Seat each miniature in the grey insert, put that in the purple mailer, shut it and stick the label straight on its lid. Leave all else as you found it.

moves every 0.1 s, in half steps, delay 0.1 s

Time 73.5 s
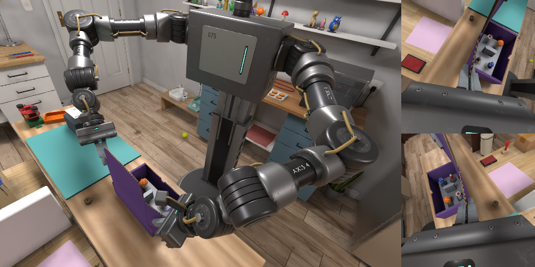C539 R437626354537565434413499451002e392550452 L484628311438575524537501593002e582567321

R516500510499540499500e499504504 L499500510501464501500
R517500509499540499500e500504497 L499500510501464501500
R516500507500540500500 L497500511500464503500
R517502506499540501500 L496500510500462503500
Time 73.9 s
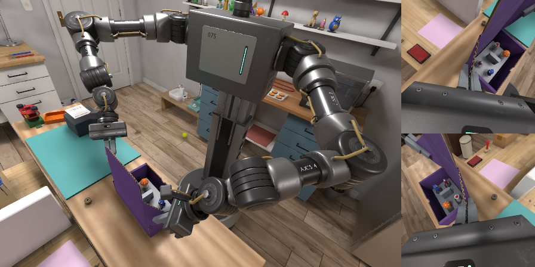C539 R439626356518564426403499476002e392551452 L483628313433574508514501599002e589572322

R516502504499540501500 L496500510500462503500
R516502504499538499500 L496500510501464501500
R516502504500538500500 L496500510501464501500
R516502504500538500500 L494500508501466501500
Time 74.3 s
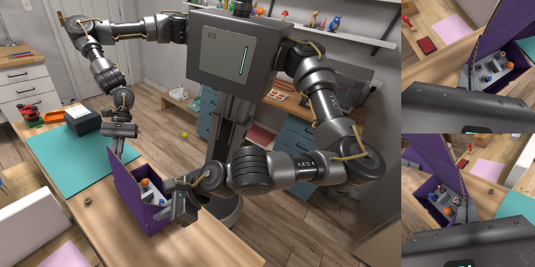C539 R442626358497564423400499502003e395553446 L483628315433574491488501599002e591576323

R513502501500530500500 L496500507500474503500
R508500500499522501526 L496500504500482503500
R504500499500512500500 L497500503501490501500
hold
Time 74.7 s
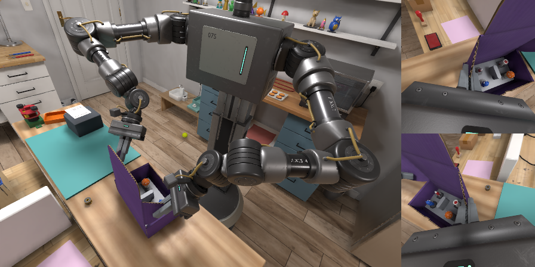C539 R444626358485563424402498519012e399553437 L482628315434573482474501597002e590578324

hold
hold
hold
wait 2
R510500501 L496500501500498500490
